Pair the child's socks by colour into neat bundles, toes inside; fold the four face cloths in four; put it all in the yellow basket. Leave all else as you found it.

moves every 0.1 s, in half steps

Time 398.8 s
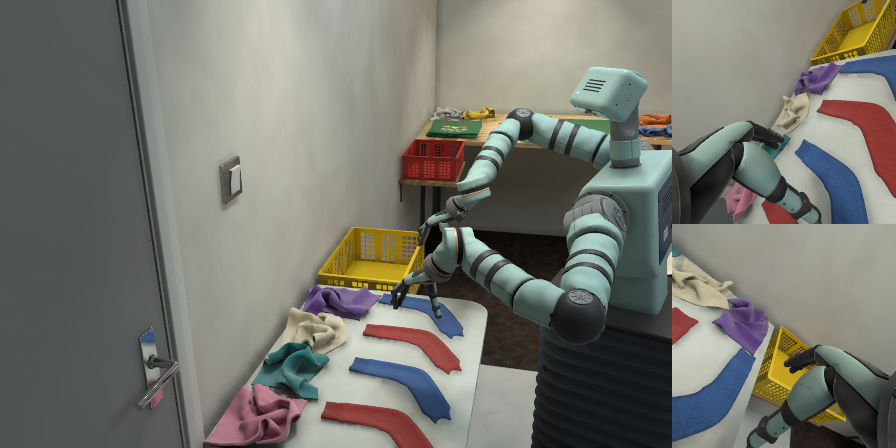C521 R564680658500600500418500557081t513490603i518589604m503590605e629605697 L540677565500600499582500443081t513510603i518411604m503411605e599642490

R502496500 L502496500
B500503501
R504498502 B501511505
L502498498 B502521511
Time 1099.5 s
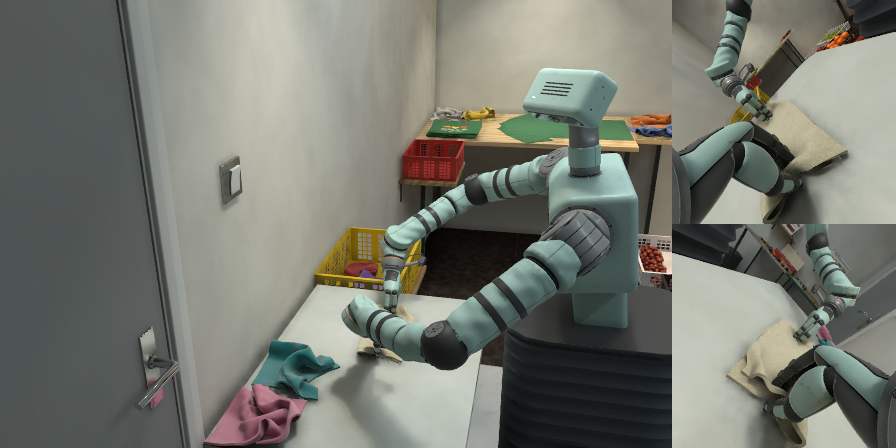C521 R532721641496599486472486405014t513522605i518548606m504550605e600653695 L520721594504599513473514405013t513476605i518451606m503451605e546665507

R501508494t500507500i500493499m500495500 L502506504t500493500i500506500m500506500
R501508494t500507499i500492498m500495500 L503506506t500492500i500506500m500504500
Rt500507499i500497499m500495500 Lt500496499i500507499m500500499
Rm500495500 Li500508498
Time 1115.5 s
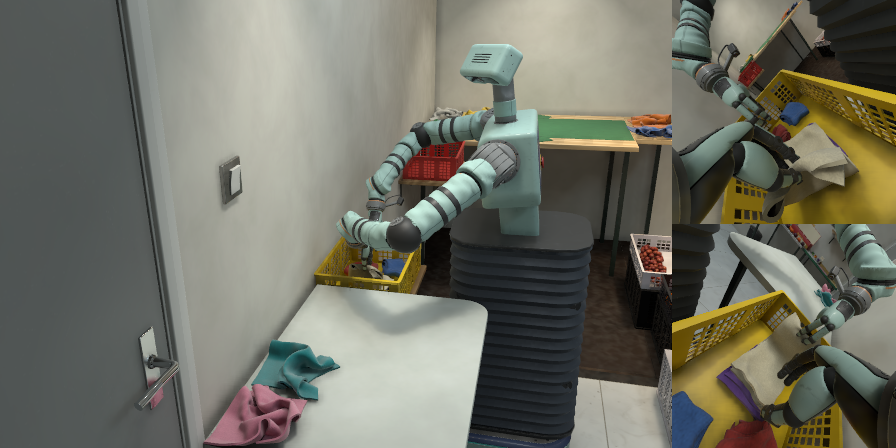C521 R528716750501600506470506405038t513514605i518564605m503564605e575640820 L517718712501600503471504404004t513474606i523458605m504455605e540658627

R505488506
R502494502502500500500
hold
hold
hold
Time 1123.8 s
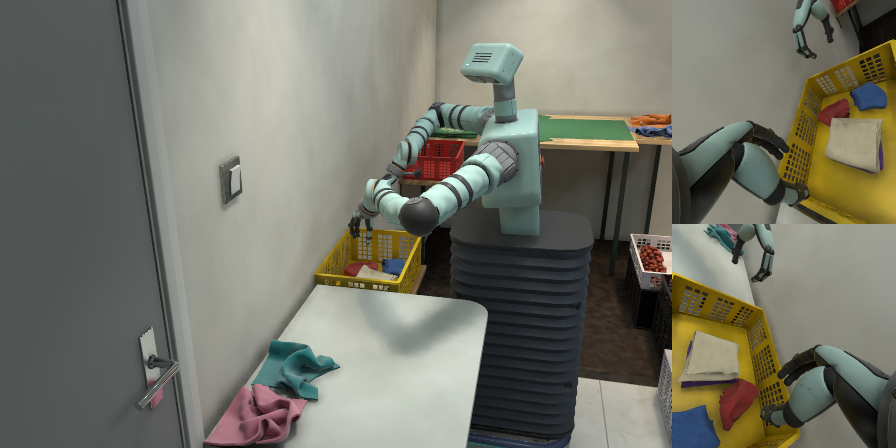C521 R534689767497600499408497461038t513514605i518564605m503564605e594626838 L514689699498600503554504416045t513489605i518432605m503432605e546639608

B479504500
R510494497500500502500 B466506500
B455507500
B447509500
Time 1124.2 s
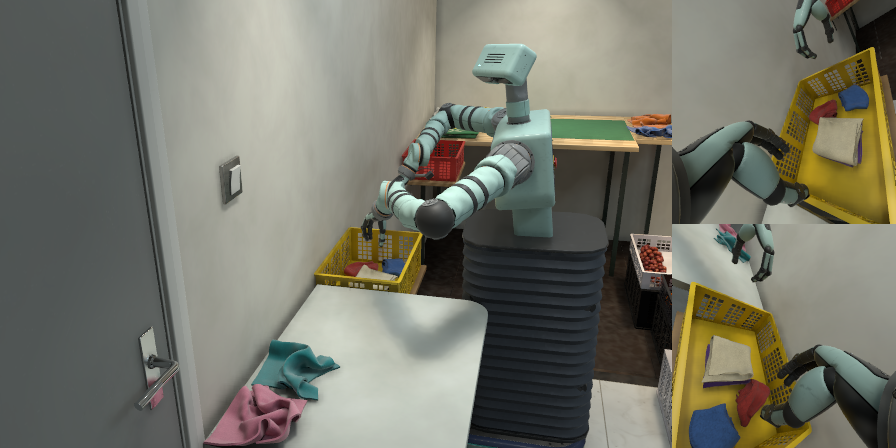C521 R547689761497600499408497461038t513514605i518564605m503564605e607626832 L527689693498600503554504416045t513489605i518432605m503432605e560638601

B443510500
B445509500
B451508500
B461507500
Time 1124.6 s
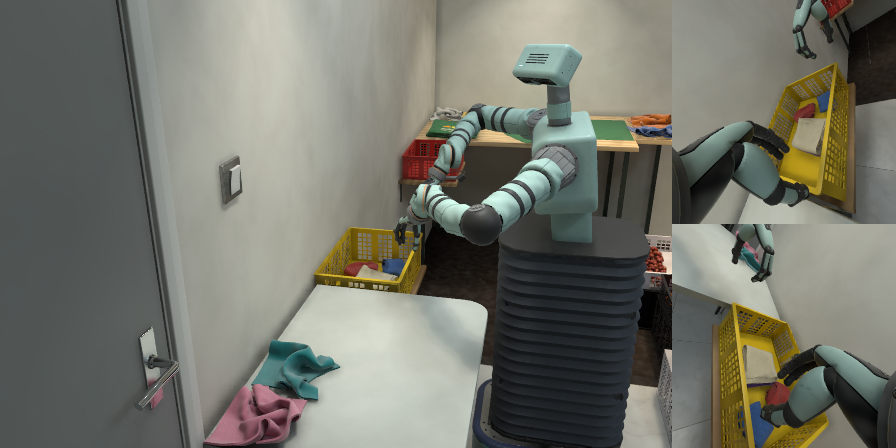C521 R570689749496600499408496461038t513514605i518564605m503564605e628626821 L550689682498600503554504416045t513489605i518432605m503432605e581639591

B473505500
B487502500
B497503500
B501509500
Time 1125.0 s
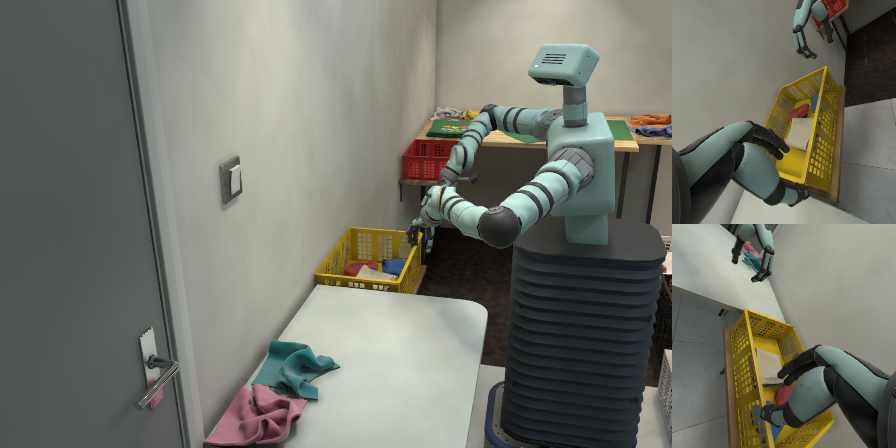C521 R576689746496600499408496461038t513514605i518564605m503564605e635626817 L556689679498600503554504416045t513489605i518432605m503432605e587639587

B501516500
B501523500
B500530500
R505494491 B500537500
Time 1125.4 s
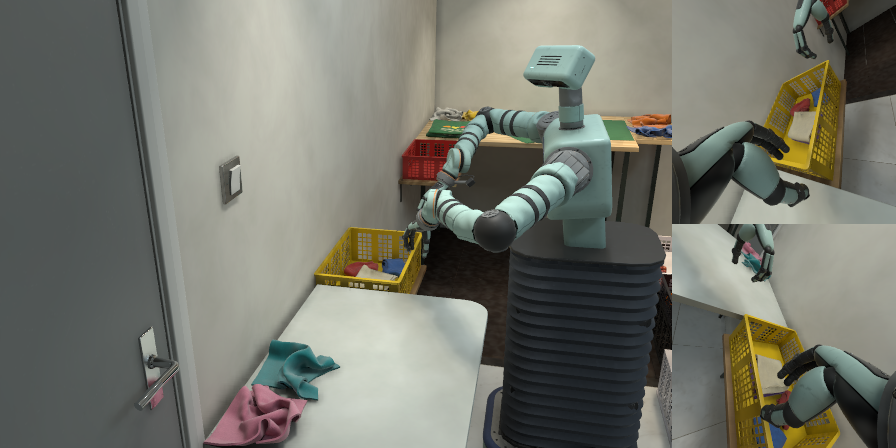C521 R573689737497600499408496461038t513514605i518564605m503564605e632626808 L552689670498600503554504416045t513489605i518432605m503432605e585639577

B500543500
B500549500
B501554500
B501558500
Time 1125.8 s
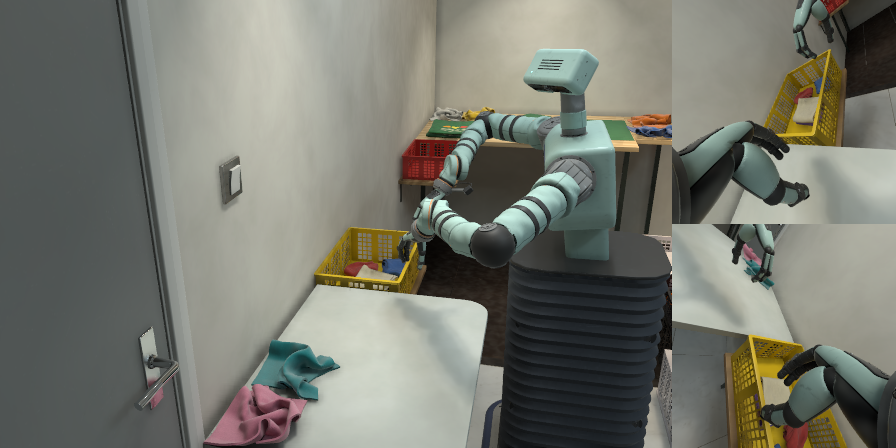C521 R566689716497600499408496461038t513514605i518564605m503564605e626626787 L546689649498600503554504416045t513489605i518432605m503432605e578639557

B500561500
B500565500
B500568500
B500569500
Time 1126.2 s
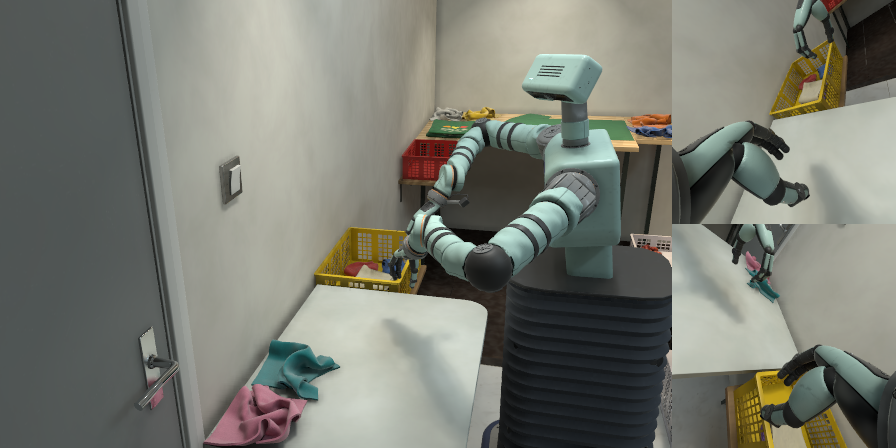C521 R558689688497600499408496461038t513514605i518564605m503564605e617626760 L538689621498600503554504416045t513489605i518432605m503432605e570639529

B500569501
B500570501
B500569500
B500567500
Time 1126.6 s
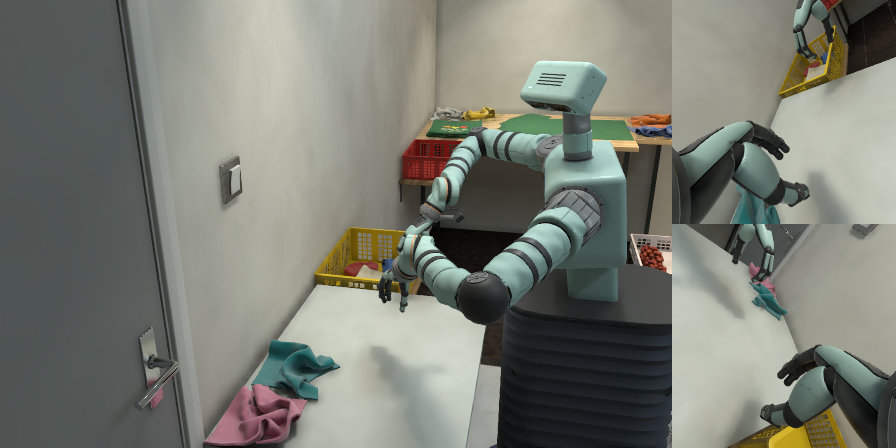C521 R549689658497600499408497461038t513514605i518564605m503564605e608626730 L528689591498600503554504416045t513489605i518432605m503432605e561639499

B500565500
B500562500
B500558500
B500554500
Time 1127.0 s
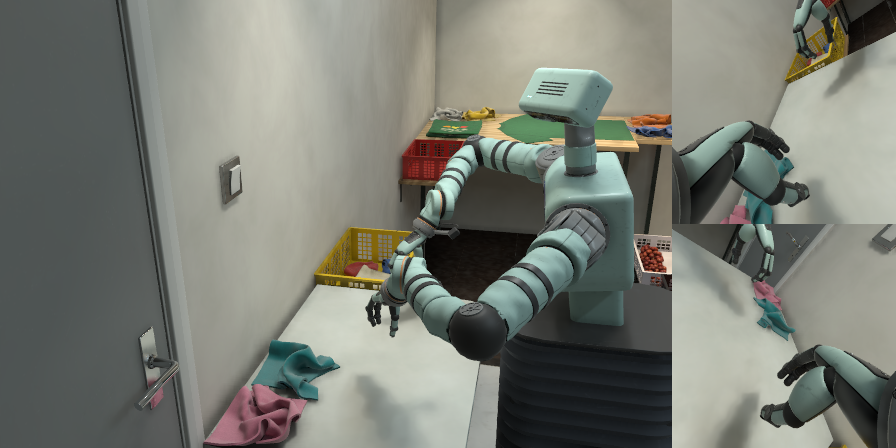C521 R541689631497600499408497461038t513514605i518564605m503564605e600626703 L520689564498600503554504416045t513489605i518432605m503432605e553639473

B500549500
B500543500
B500537500
B500531500
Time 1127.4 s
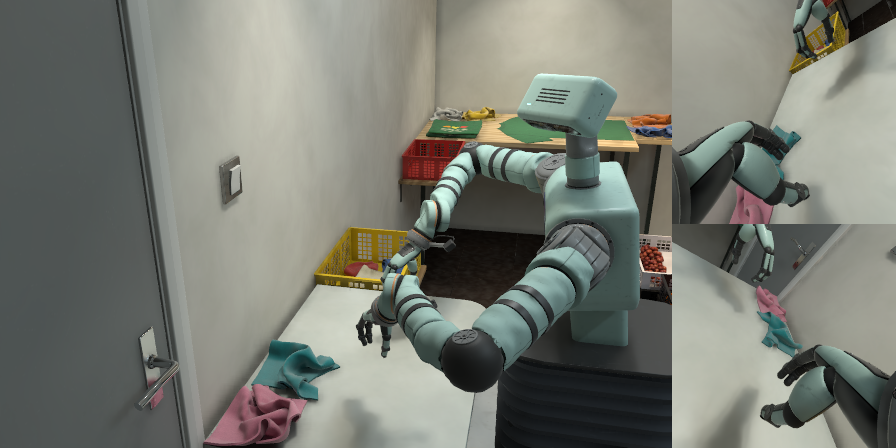C521 R535689612497600499408497461038t513514605i518564605m503564605e595626684 L515689545498600503554504416045t513489605i518432605m503432605e547639454

B500524500
B500517500
B500509500
hold
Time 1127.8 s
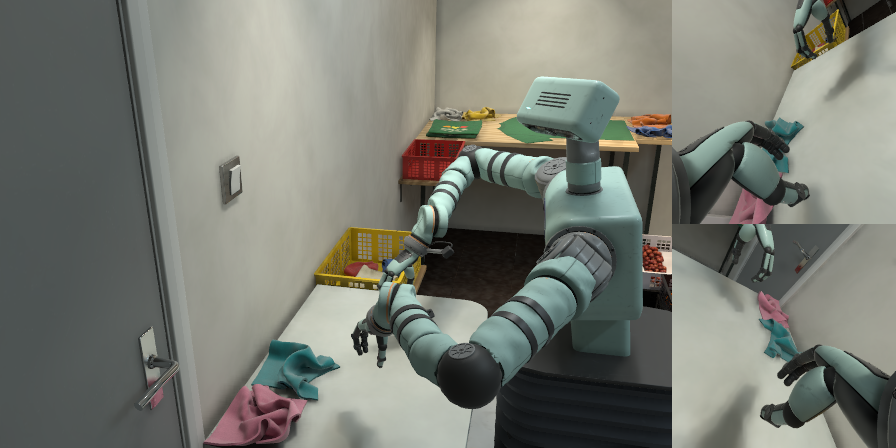C521 R533689604497600499408497461038t513514605i518564605m503564605e592626677 L512690537498600503554504416045t513489605i518432605m503432605e545639446

hold
hold
hold
hold
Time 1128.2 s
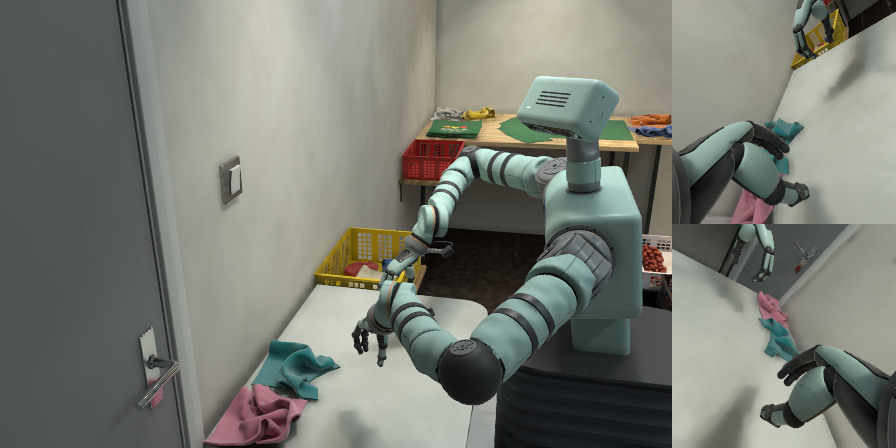C521 R533689605497600499408496461038t513514605i518564605m503564605e592626677 L513689538498600503554504416045t513489605i518432605m503432605e545639446

R502498498 L490500503t500496500i500504500m500504500
R502500502500498500500 L479502512498498500500t500494500m500502500
R501502506 L470506521498496498500t500498500i500502500m500502500
R499502506500498500500 L463510526498496498500t500495500i500503500m500502500
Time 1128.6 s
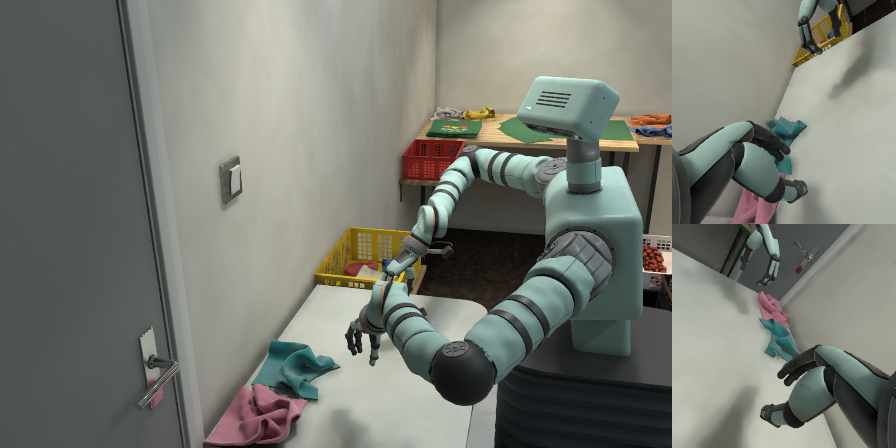C521 R533690605497600499408497460038t513514605i518564605m503564605e592626677 L508691540499600502556502417038t513485605i518435605m503435605e542641450

R498502504500498500500 L457514529498494498500t499500500i500501500m500501500
R500502504500496500500 L455518529498494500500t500501500
R500504504500496500500 L457522531498494500500
R500504504500496500500 L459524530498494498500t500501500
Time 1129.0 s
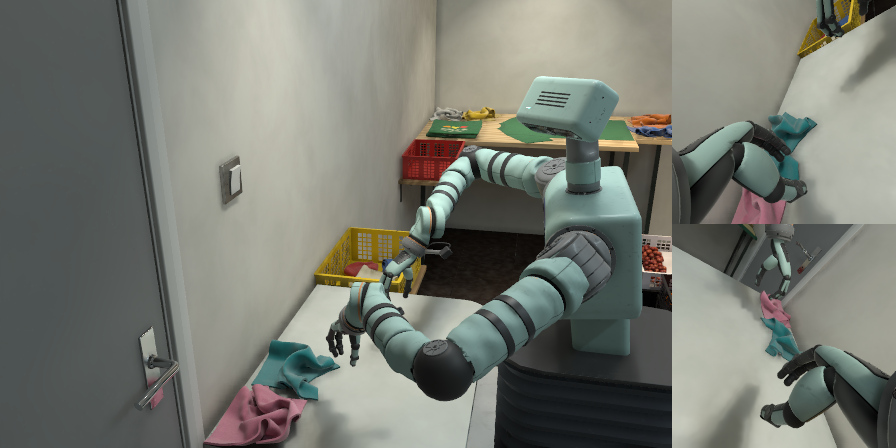C521 R532691606497600499409497458038t513514605i518564605m503564605e593627677 L498696547500600500559500419037t513485605i518436605m504436605e537646459

R498504504 L461524532498494500500
R499504506500498500500 L465526532498494500500
R501504506500496500500 L467528532496494500500
R500504504 L469530531496494500500
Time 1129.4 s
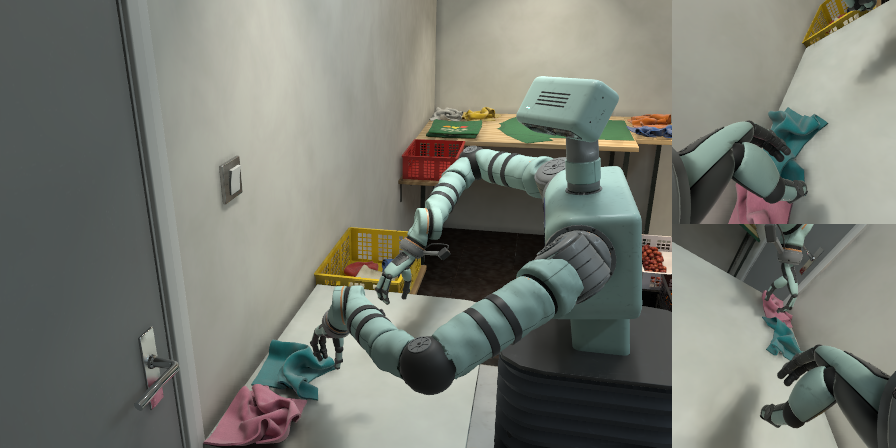C521 R531693608497600499411497455038t513514605i518564605m503564605e593627677 L489702554502600498563497422037t513486605i518436605m504436605e533650470

R498506504500496500500 L471530533498494498500
R499508506 L472534535498494498500
R499508506500496502500 L474538537496494498500
R499506506 L480540534496494498500
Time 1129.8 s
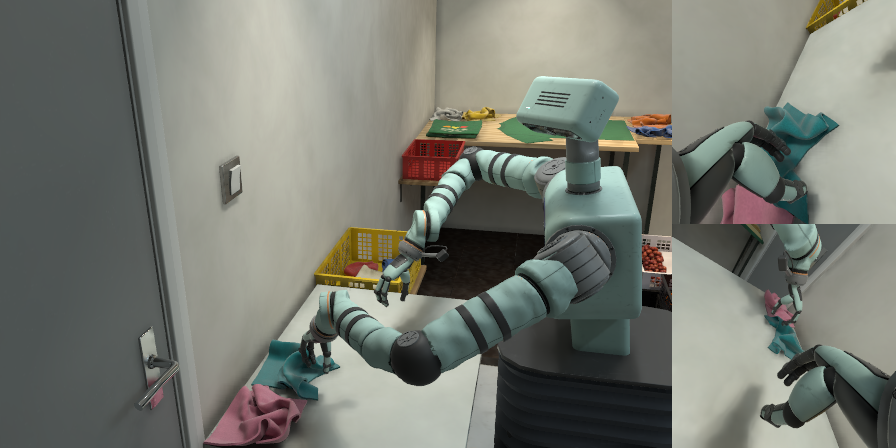C521 R531695609497600499412497453038t513514605i518564605m503564605e594628678 L482711562505600495566493425037t513486605i518436605m504436605e530654482

R500504504500498500500 L488542523498494498500
L495540511498496500500
R502498498500498500500 L500532502
R502496498 L502524498
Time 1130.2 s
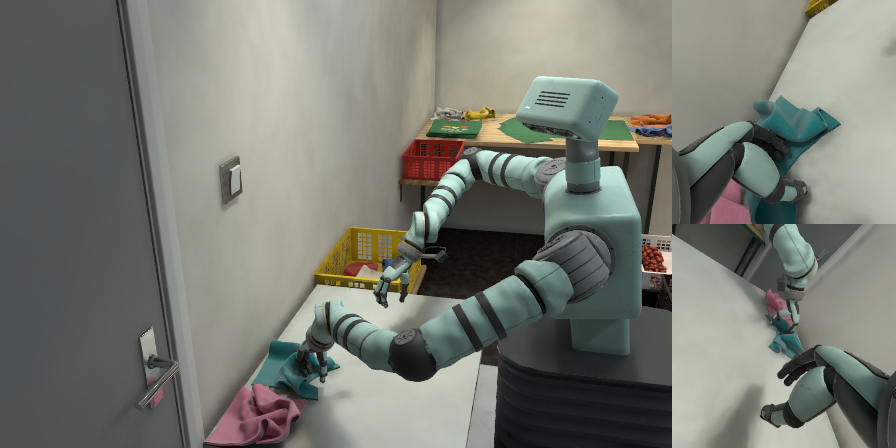C521 R530696610497600498413497452038t513514605i518564605m503564605e594628678 L480720565506600494568491427037t513486605i518436605m504436605e531658489

L504512498
L504504498
Li500499500
hold
hold
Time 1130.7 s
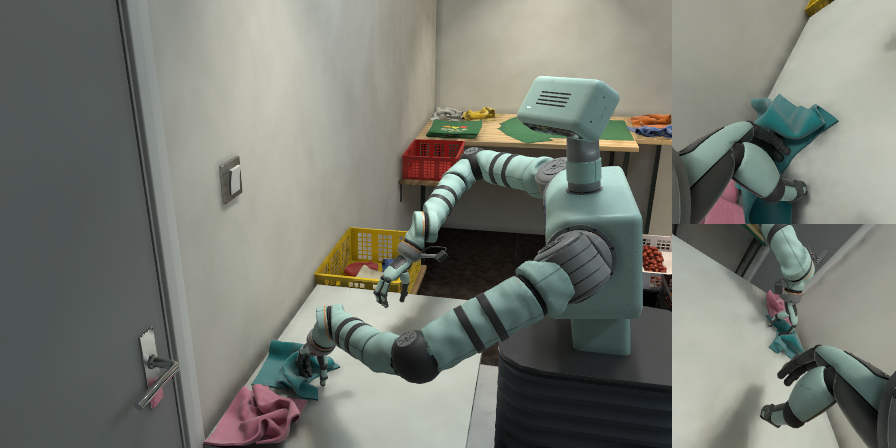C521 R531696610497600499413497451038t513514605i518564605m503564605e594628678 L481721565505600494568492427037t513486605i518436605m503436605e531659489

L510502495
L519502490
L529502487500498498500
L537502484
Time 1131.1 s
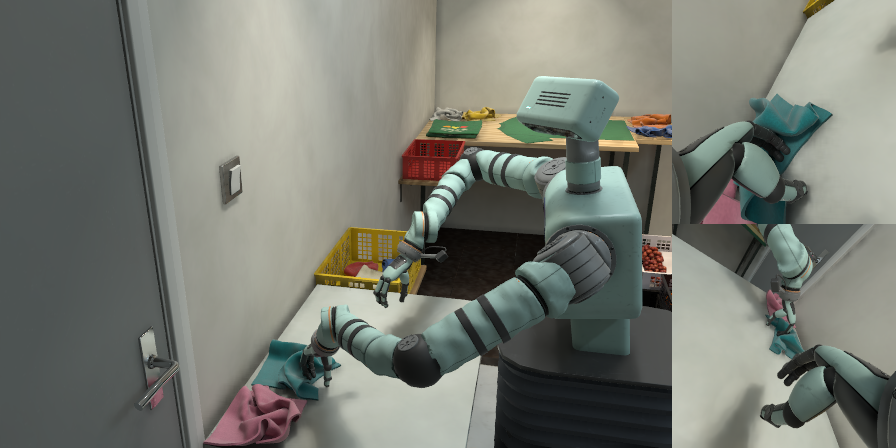C521 R530696610497600499413497451038t513514605i518564605m503564605e594628678 L484721564505600494568492428038t513486605i517435605m503436605e532660486

L542502483498498498500
L544502481498496498500
L546502483i501501501
L546502483500498498500
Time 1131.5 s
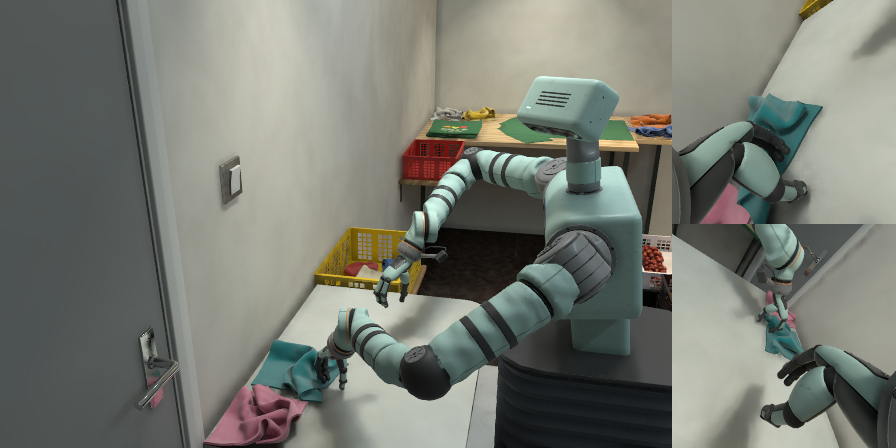C521 R530696610497600499413497451038t513514605i518564605m503564605e594628678 L493721561505600494570492429038t513486605i518435605m503436605e535662479

L548502483500498498500m500500501
L548504483498496498500
L547504485498496498500i500502500m500500501
L547504485500496498500
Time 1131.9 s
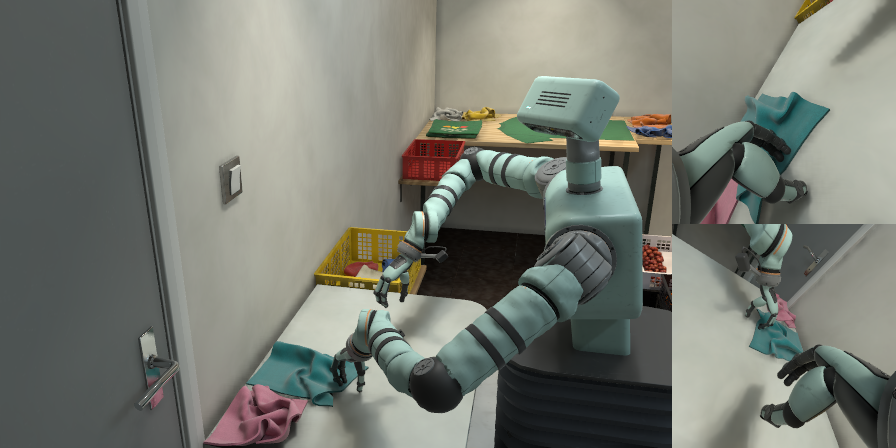C521 R530696610497600499413497451038t513514605i518564605m503564605e594628678 L502721558505600495572493431038t513486605i518435606m503436606e538664474

L549504485500496496500i500502499
L549504487498494496500
L549504489498492498500
L549504489498494498500
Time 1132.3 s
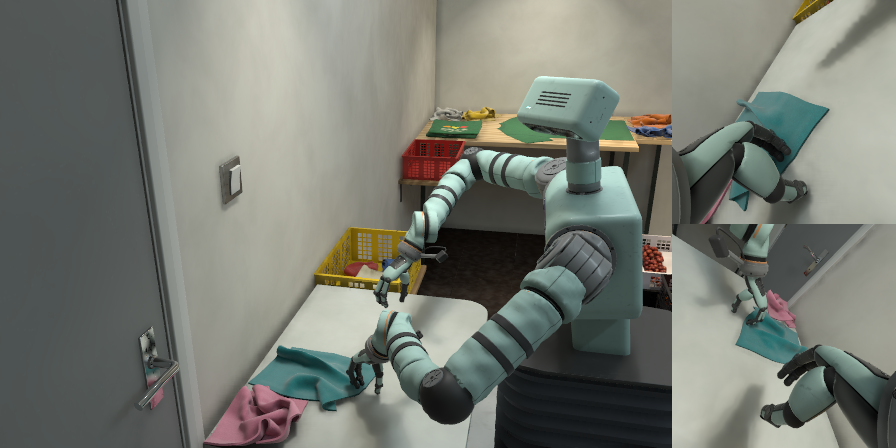C521 R530696610497600499413497451038t513514605i518564605m503564605e594628678 L512721555505600495575493434037t513486605i518437605m503436606e542666470

L549502489498494498500e511508491
L549502491500494498500i499499500
L546504493500494496500m500501500
L542502496498494496500
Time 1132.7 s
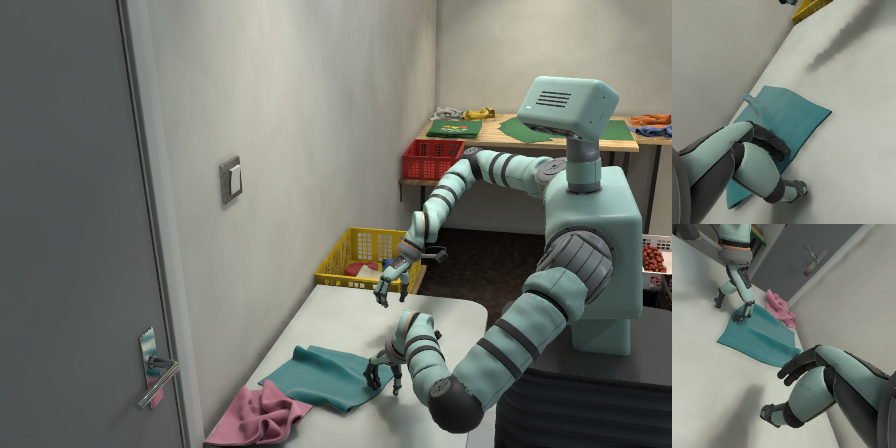C521 R530696610497600499413497451038t513514605i518564605m503564605e594628678 L522721554506600495578493438037t513486605i517436605m503436605e545669467

L534502496498496498500
L526502495500496498500
L516502496500498498500m500499500
Li501500501
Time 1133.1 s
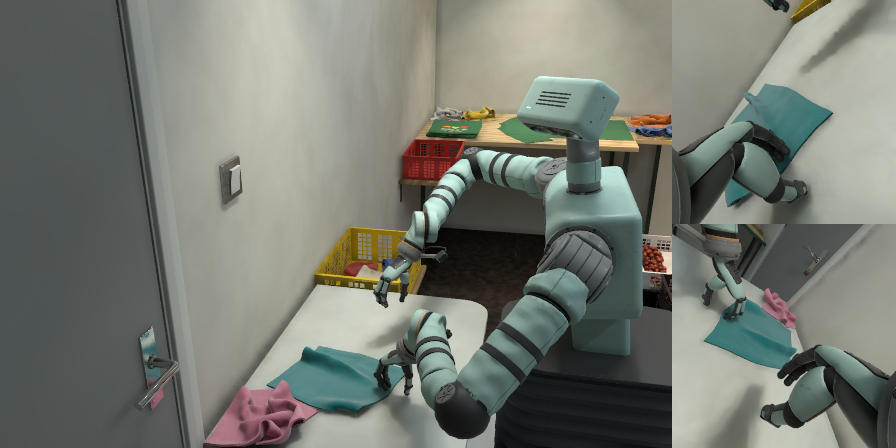C521 R530696610497600499413497451038t513514605i518564605m503564605e594628678 L527721553506600495580492440037t513486605i517436605m503436605e547671467

hold
hold
R511500493 L506492495
R521502488 L509480491
R525504485 L506466485500502500500
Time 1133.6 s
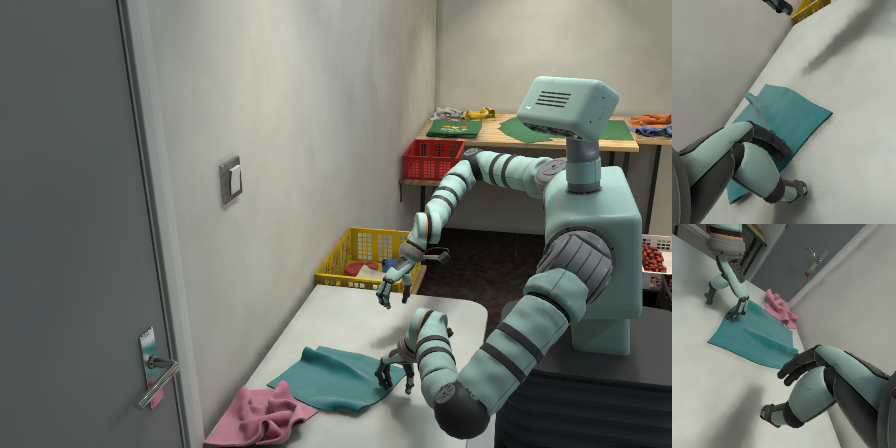C521 R532696608497600499413497451038t513514605i518564605m503564605e594629678 L528719552507600495580492440037t513486605i518436606m503435605e547670466

R525504485 L502458482502506502500i500500499
R521502486 L497454476502512504500
R519502486 L493452471505516506500
R515502486 L490454465507518505500
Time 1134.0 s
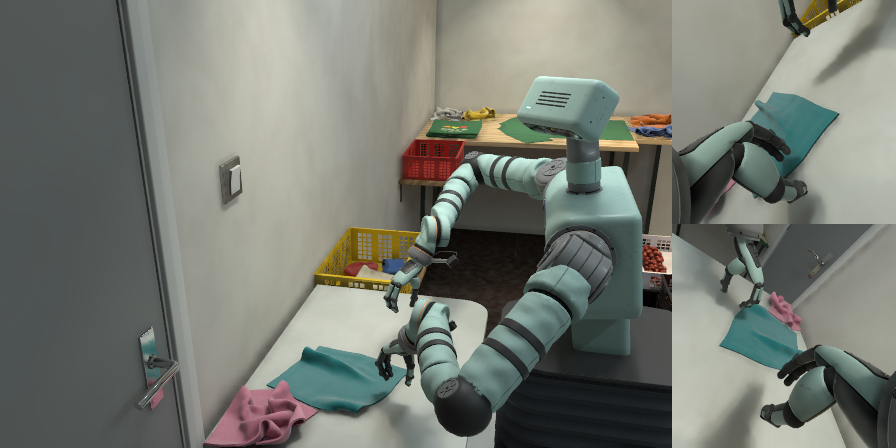C521 R537698605497600499413497451038t513514605i518564605m503564605e595631678 L527710547503600497575496433037t513486605i518436605m503435605e546662458

R513502489 L488458461507520505500
R509500491 L486462459505518506500
R507498493 L486468459505514506500
L488476465504512504500
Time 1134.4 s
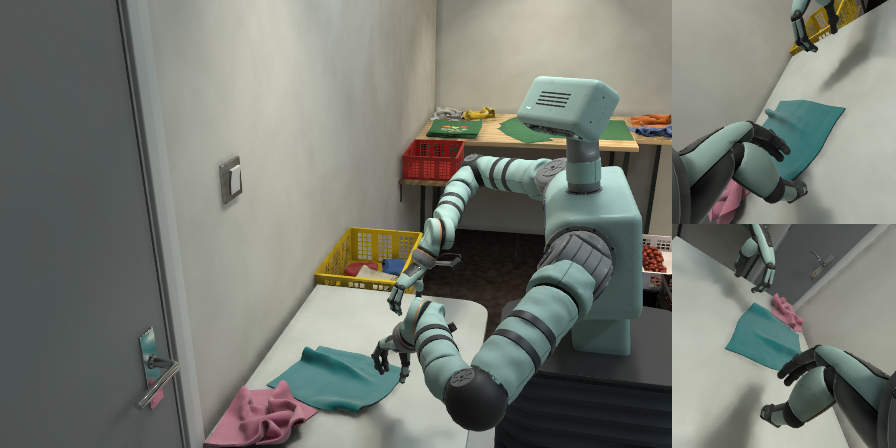C521 R539698603497600499413497451038t513514605i518564605m503564605e595633678 L523702539499600501565502424037t513486605i518436605m503435605e548650447

L491482473504510504500
R502500500 L495490486
L500496496
R502498500
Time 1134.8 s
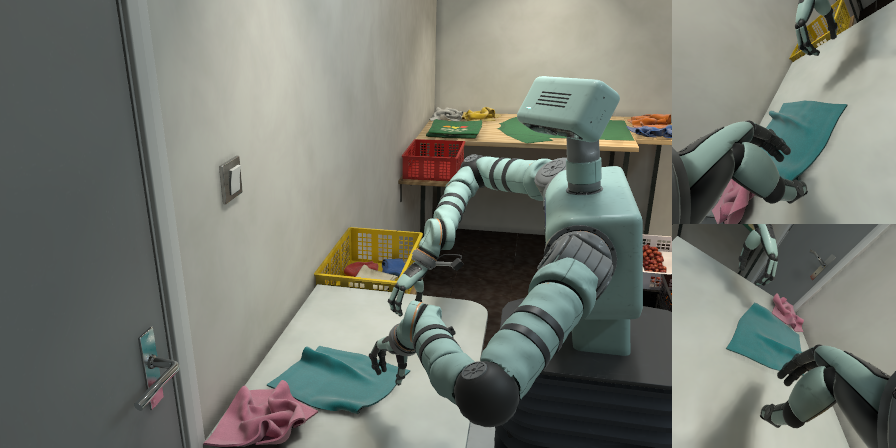C521 R539698603497600499413497451038t513514605i518564605m503564605e595633677 L522700535497600503561504421037t513486605i518436605m503435605e550646443

hold
hold
hold
R499500490500506500500t500501500i500499500m500499500 L500496496
R494506481500514500500 L497496492
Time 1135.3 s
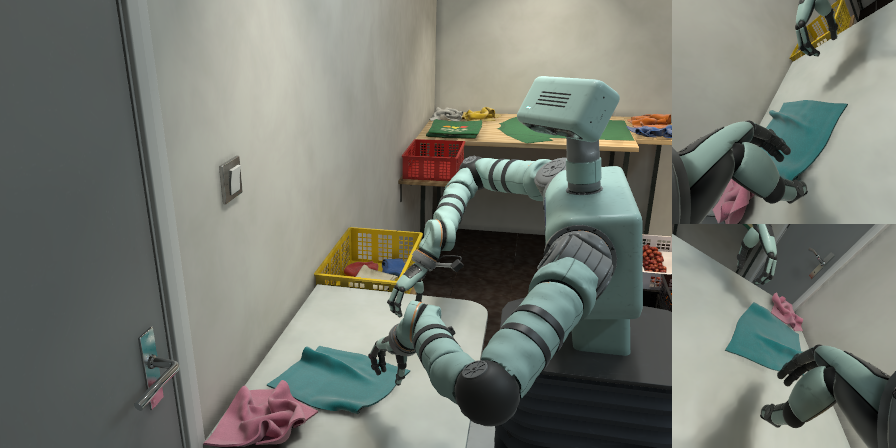C521 R538699602497600499411497454037t513514605i518564605m503564605e594634677 L522699534497600503561504421037t513486605i518436605m503435605e550645443

R491510471500518500500t500501500 L493496489
R488512465500522502500 L491494487
R488514461500528502500 L490494485
R487518457500530500500 L492494485
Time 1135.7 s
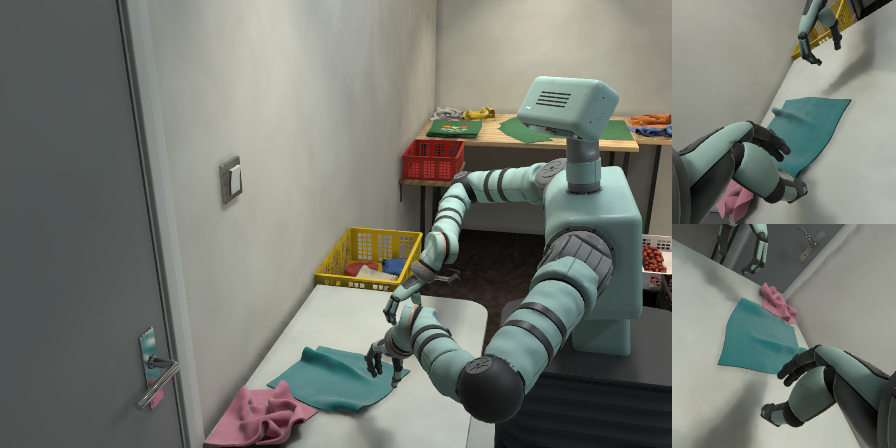C521 R535703594497600499404497472036t513515605i518563605m503563605e587643670 L519699531498600503561504421037t513486605i518436605m503435605e551643441

R488518459500530500500e461540450 L492494485
R488518461500530502500e464538449 L493496489
R488518463500530502500 L495496492
R490518467500530500500 L497496494
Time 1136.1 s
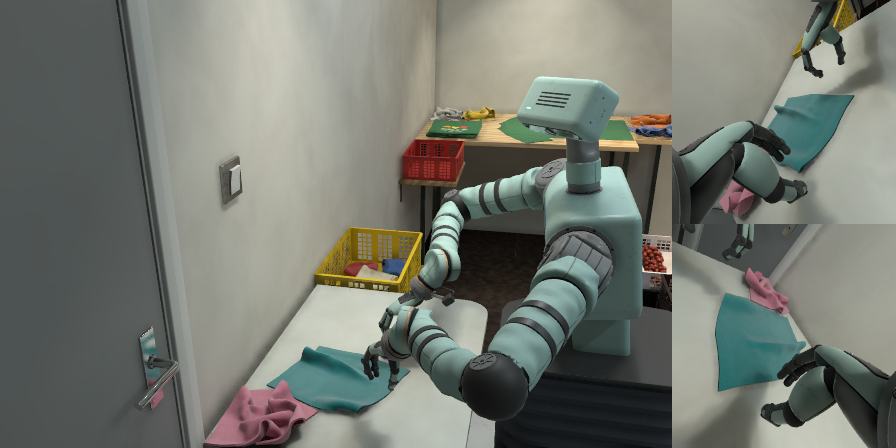C521 R532707585497600500400497495036t513515605i518563605m503563605e579652659 L517698529498600503561504421037t513486605i518436605m503435605e552640440

R493518469500530500500 L500496496
R493518469500530502500
R491518469500530502500
R491518469500530502500
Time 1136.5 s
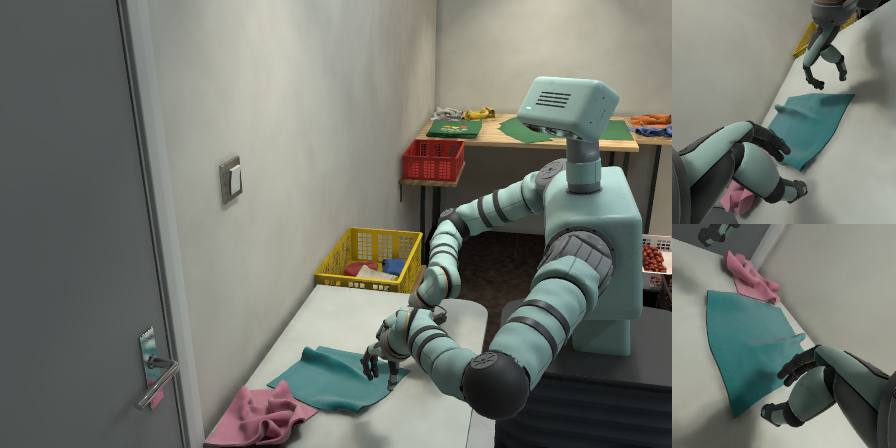C521 R529712578497600500402497519036t513515605i518563605m503563605e575661647 L517698528498600503561504421037t513486605i518436605m503435605e552640439

R493520475500530500500e490528445
R496522480500528500500
R499524488500522502500
R500526496500514502500
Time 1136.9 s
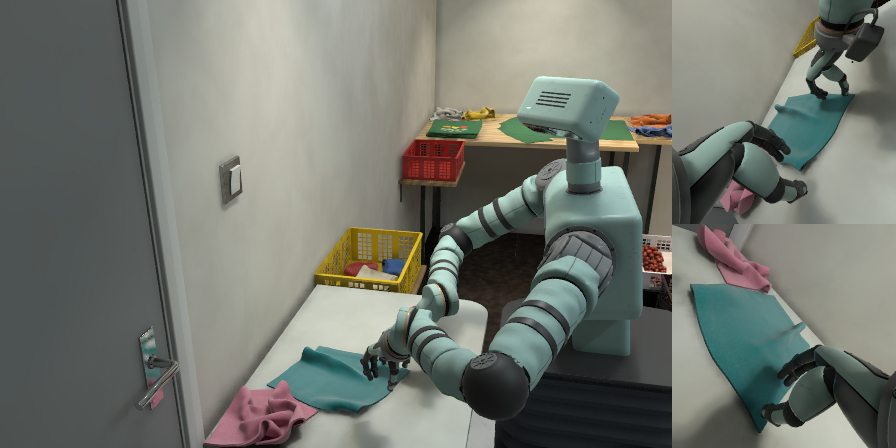C521 R528718574497600501407497537036t513515605i518563605m503563605e575667636 L517698528498600503561504421037t513486605i518436605m503435605e552640439

R502526500500508500500
R502522502
R502512500
hold
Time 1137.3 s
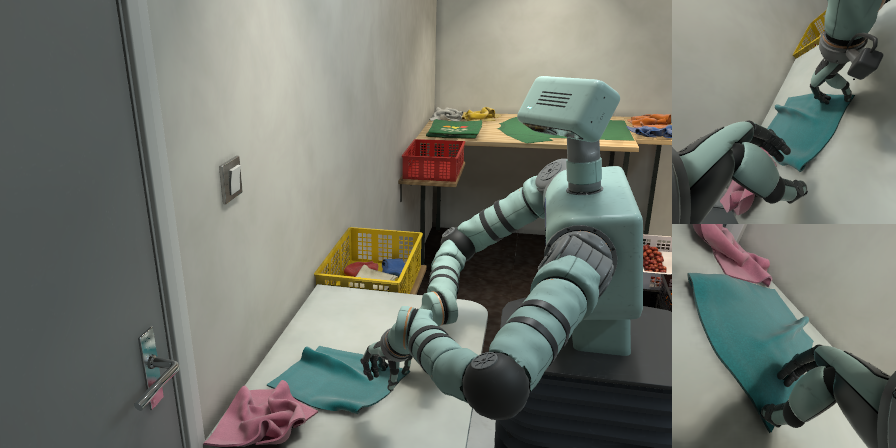C521 R528722574497600501408497539035t512515604i518563605m503563605e575669634 L517698528498600503561504421037t513486605i518436605m503435605e552640439

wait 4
L502496502
Rt501501500m501501500
hold
hold
Rt501505500i500495500m500496500
hold
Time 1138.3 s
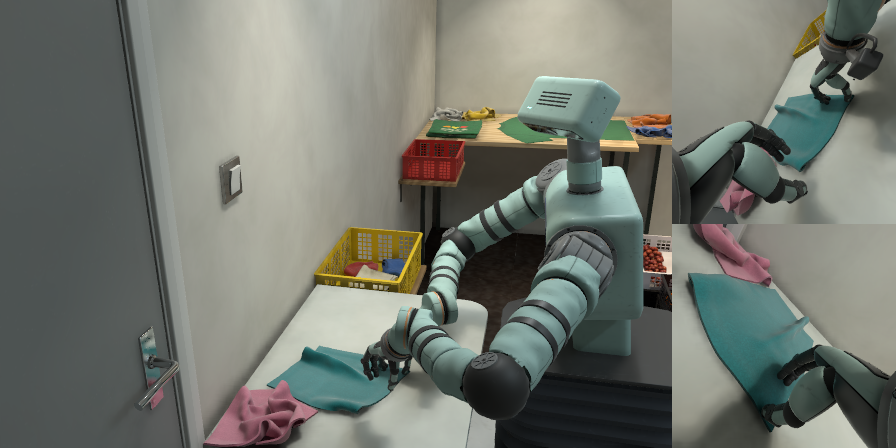C521 R528722574497600501408497539034t512516604i518563605m504563605e575669634 L517698528498600503561504421037t513486605i518436605m503435605e552640440

Ri500495500m499496500
Rt500504500i500495500m500496500
Rt500504500i500495500m500496500
Rt500504500i500494500m500496500
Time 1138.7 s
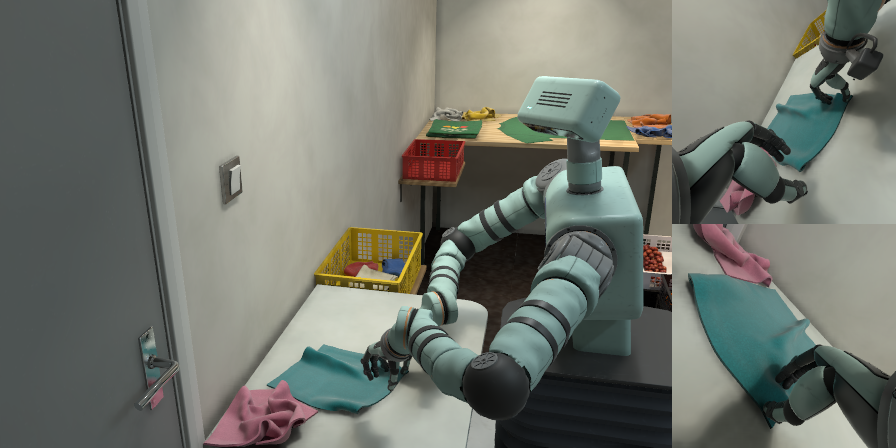C521 R528722574497600501408497539025t512519604i518557606m504557605e575669634 L517698528498600503561504421037t513486605i518436605m503435605e552640440

Rt500504500i500494500m500496500
Rt501505500i500494500m500496501
Ri500494500m500496501
Rt500505500i500493499m500495500
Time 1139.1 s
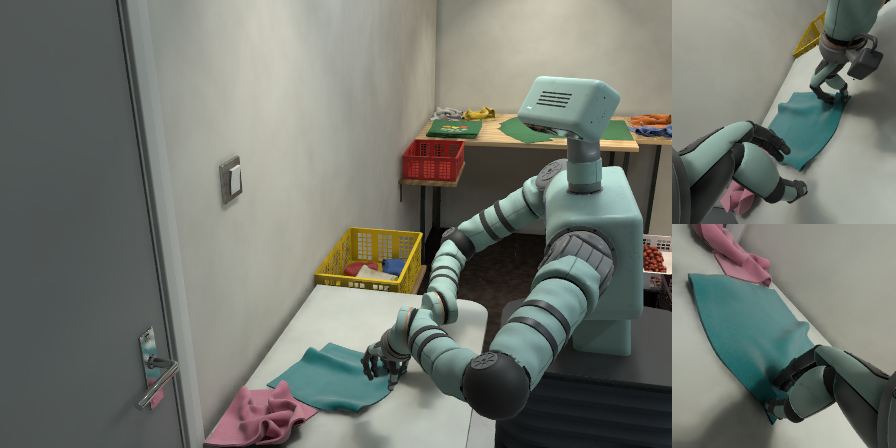C521 R528722574497600501408497539016t512523605i518550606m504552605e575669634 L517698528498600503561504421037t513486605i518436605m503435605e552640440

Rt500505500i500493500m500495500
Rt500505500i500493500m500495500
Rt500506500i500493499m500495500
Rt500507500i500492498m500494500
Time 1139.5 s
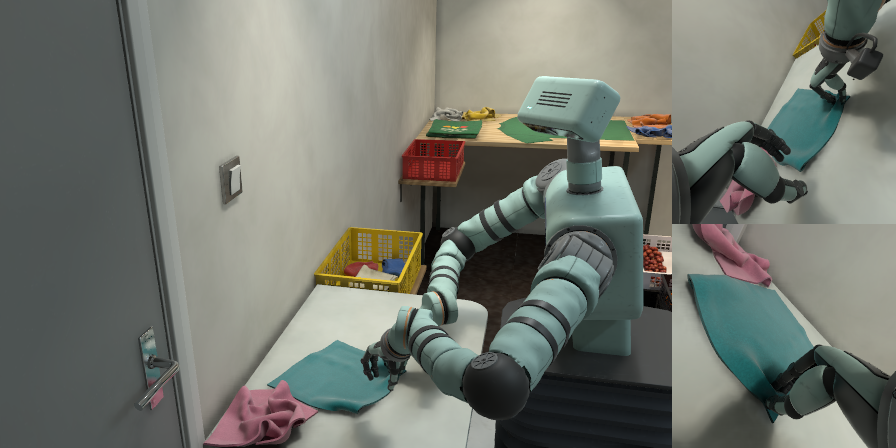C521 R528721574497600501408497539008t512525605i518544606m504547606e575669634 L517698528498600503561504421037t513486605i518436605m503435605e552640440

Rt500502499m500494499
Rt501509498i499494498m500497499
Rt501517495i498490496m500494497
Rt502525491i498486493m500492496
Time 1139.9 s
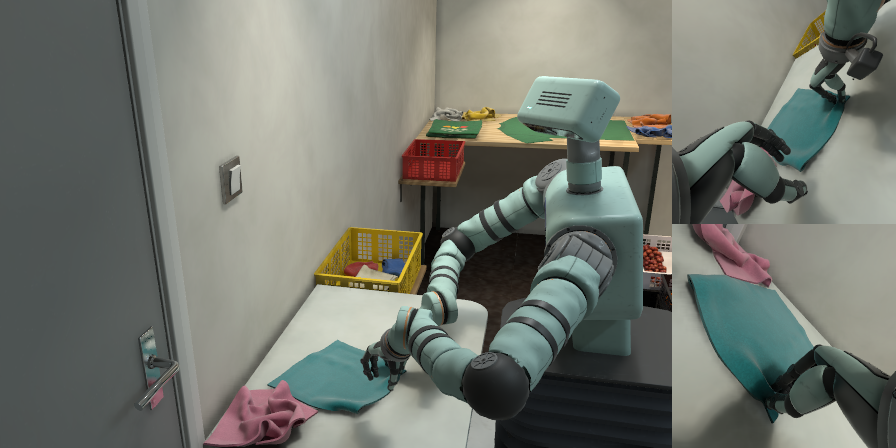C521 R528721574497600501408497539004t512526605i517541605m503544605e575669634 L517698528498600503561504421037t513486605i518436605m503435605e552640440

Rt503526490i498485493
Ri499485493
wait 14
R502500504
R503494506
